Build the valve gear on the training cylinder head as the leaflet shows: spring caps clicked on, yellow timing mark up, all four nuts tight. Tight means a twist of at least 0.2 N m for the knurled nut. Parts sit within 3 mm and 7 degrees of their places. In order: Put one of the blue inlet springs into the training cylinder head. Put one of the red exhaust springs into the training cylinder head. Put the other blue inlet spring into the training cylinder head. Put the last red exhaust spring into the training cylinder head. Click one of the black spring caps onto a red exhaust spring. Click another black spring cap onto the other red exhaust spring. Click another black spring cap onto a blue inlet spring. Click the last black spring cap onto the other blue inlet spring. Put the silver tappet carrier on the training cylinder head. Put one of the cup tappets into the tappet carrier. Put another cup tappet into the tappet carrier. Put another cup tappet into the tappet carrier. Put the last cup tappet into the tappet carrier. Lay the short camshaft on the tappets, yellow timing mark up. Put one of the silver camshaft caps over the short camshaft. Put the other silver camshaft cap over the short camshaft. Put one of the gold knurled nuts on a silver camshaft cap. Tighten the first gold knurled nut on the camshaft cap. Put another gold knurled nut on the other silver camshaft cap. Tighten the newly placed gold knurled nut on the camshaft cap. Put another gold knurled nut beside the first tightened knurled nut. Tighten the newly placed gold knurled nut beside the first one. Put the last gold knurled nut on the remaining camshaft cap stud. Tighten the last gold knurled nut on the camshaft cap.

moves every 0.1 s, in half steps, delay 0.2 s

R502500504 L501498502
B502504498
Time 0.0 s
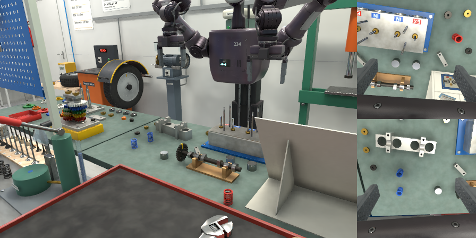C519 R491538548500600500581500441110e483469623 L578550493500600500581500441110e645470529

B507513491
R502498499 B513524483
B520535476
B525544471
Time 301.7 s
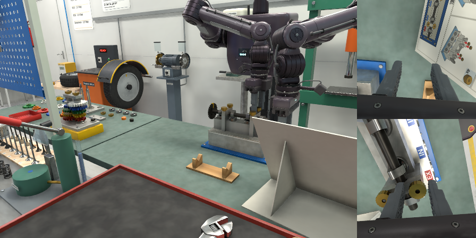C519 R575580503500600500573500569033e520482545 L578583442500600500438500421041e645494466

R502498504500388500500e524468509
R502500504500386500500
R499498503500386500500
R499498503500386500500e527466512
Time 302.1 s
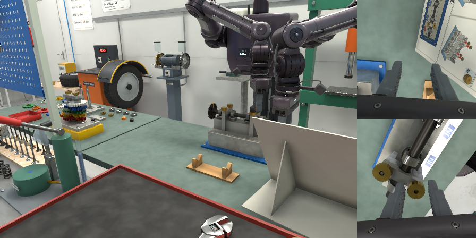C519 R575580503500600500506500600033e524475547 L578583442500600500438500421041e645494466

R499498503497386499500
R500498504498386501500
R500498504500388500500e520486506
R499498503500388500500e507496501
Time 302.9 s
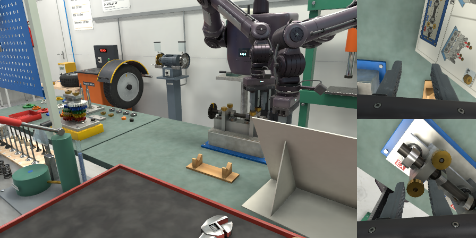C519 R575580503500600500402500478033e533465551 L578583442500600500438500421041e645493466

R501498502499386498500e504500500
R500498504498386501500e504502498
R500500504498386501500e498506495
R499498503500388500500e498504496
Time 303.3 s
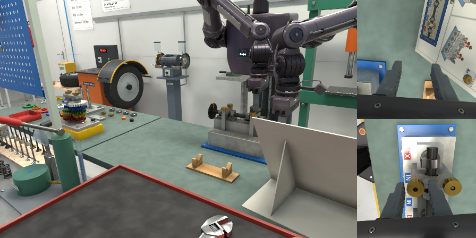C519 R575580503500600500454500411033e533465551 L578583442500600500438500421041e645494466

R499498503500388500500e501504497
R499498503498386501500e501504497
R500500504498394501500e498506496
R500500504500434500500
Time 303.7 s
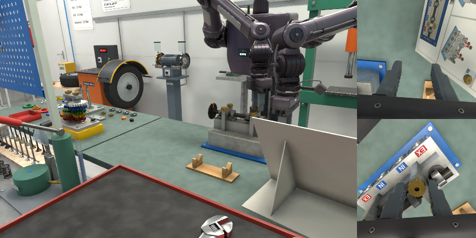C519 R575580503500600500538500407033e533465551 L578583442500600500438500421041e645493466

Re498506495
hold
R499498503500500500500
hold
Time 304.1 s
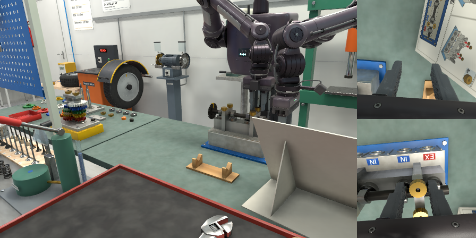C519 R575580504500600500578500438033e532465550 L578583442500600500438500421041e645493466

hold
R502498504500500500467
hold
hold
hold
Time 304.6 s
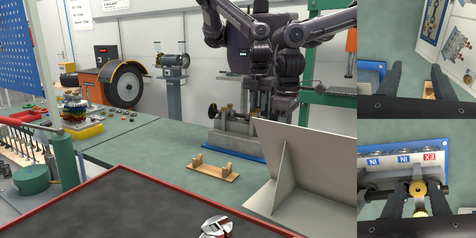C519 R575580503500600500578500438033e532466550 L578583442500600500438500421041e645493466

hold
hold
R495500504500508500500
R497500503500548500500
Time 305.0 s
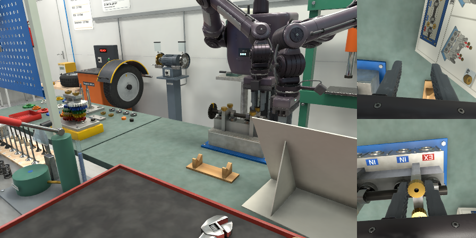C519 R576580503500600500579500438023e532466550 L578583442500600500438500421041e645493466

R497500503500592500500
R497500503500612500500
R497500503500614500500
R497500503500614500500
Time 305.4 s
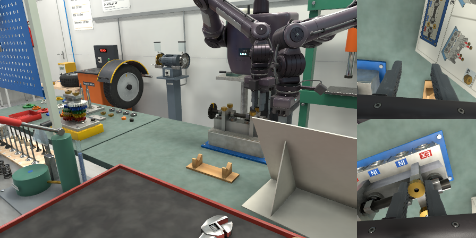C519 R576580503500600500561500420023e529468549 L578583442500600500438500421041e645493466

R497500503500614500500
R497500503500614500500
R497500503502614499500
R497500503502614499500
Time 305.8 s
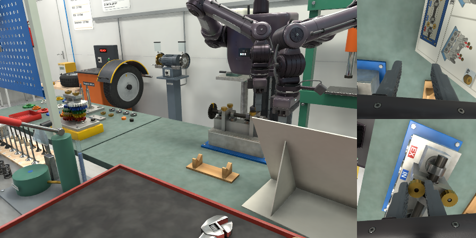C519 R576580503500600499468499405023e523476546 L578583442500600500438500421041e645493466

R497500503500614500500
R497500503500614500500e490528493
R497500503500614500500e495512498
R497500503500614500500e497510497
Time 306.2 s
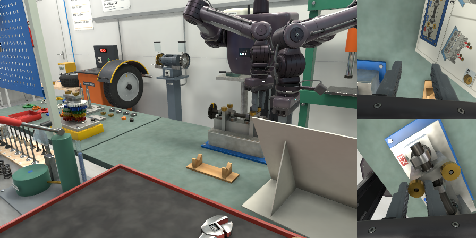C519 R576580503500600500411500454023e519484544 L578583442500600500438500421041e645493466

R497500503500614500500e500500500
R497500503500614500500e499506498
R495500504500614500500e500500500
R495500504499614498500e500500500
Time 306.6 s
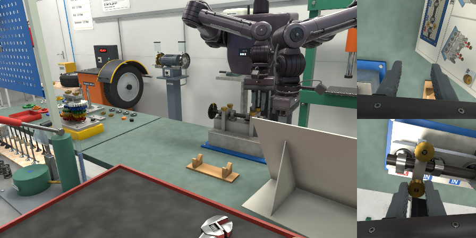C519 R576580503500600500412500548023e518486544 L578583442500600500438500421041e645493466

R495500504500614500500e502498499
R495500504500614500500e501504497
R495500504500614500500e502500499
R495500504500614500500e504498500
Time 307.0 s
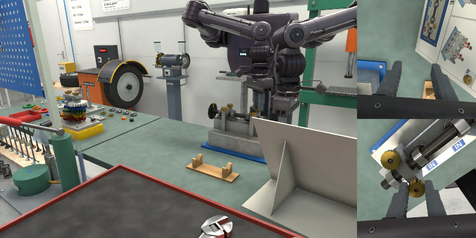C519 R576580503500600500480500598023e518486544 L578583442500600500438500421041e645493466

R495500504500614500500e502500499
R495500504500614500500e502500499
R495500504500612500500e501504497
R495500504500612500500
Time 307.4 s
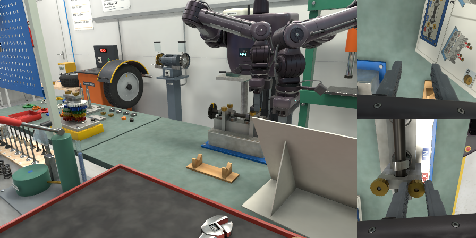C519 R576580503500600500553500585023e518486544 L578583442500600500438500421041e645493466

R495500504502606499500e493524494
R495500504502566499500
R495500504500524500500
hold
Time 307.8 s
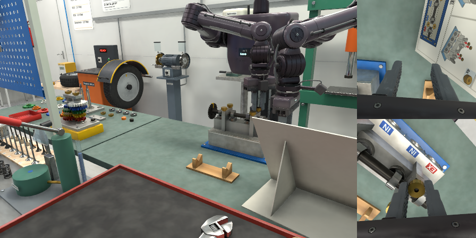C519 R576580503500600500600500506023e517489543 L578583442500600500438500421041e645493466

hold
R499498503500500500500
hold
hold
hold
